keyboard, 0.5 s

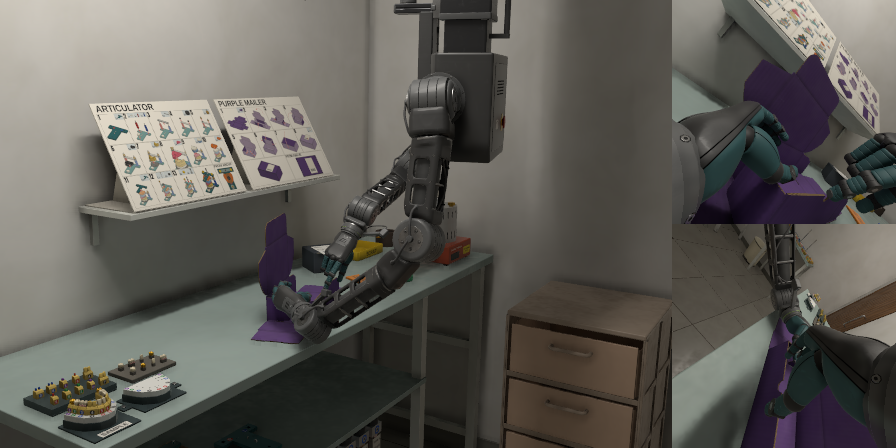R -4 573 2015, -28 95 11, -41 -2 -91, 52, tips 15 2 124, 15 94 126, 6 44 74, -10 40 66. L -104 586 1964, 21 11 97, 92 32 -24, 42, tips 15 -19 124, 21 -76 125, 4 -75 125, -12 -76 121. Base. Camera 671, 0 20 98, 100 0 0

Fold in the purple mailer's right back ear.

R> a4 r14 w32 k9 e15 l10 x24 thumb 0 16 -12 index 1 -17 -13 middle 0 -1 -2 ring 0 0 -1 L> z5 ring 0 -1 1
